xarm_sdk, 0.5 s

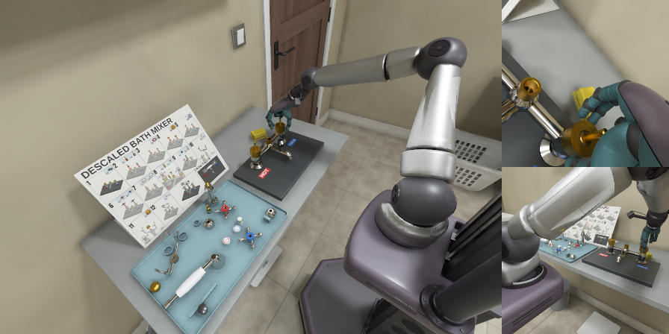R 593 -197 923, -2 -2 -100, 94 33 -2, 49, tips 15 15 124, 24 79 125, 6 79 125, -10 40 66, -21 39 60. Base. Camera 121 470 1504, 50 -50 -71, -76 -64 -9
arm.set_servo_cartesian([592.8, -197.4, 922.9, -178.9, 0.6, 109.2])
arm.set_gripper_position(430)
arm.move_thumb(14.9, 15.1, 124.1)
arm.move_index(24.0, 78.7, 125.3)
arm.move_middle(6.0, 78.5, 125.3)
arm.move_ring(-9.8, 40.2, 66.0)
arm.move_little(-21.3, 39.2, 59.7)
base.move(0.0, 0.0, 0.0)

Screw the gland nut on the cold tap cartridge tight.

arm.set_servo_cartesian([593.9, -200.2, 923.9, -180.2, -0.1, 165.8])
arm.set_gripper_position(302)
arm.move_thumb(15.0, 22.5, 124.1)
arm.move_index(24.0, 70.0, 125.4)
arm.move_middle(6.0, 69.8, 125.3)
arm.move_ring(-9.8, 40.2, 66.1)
arm.move_little(-20.8, 39.4, 59.1)
base.move(-0.1, -0.1, 0.0)
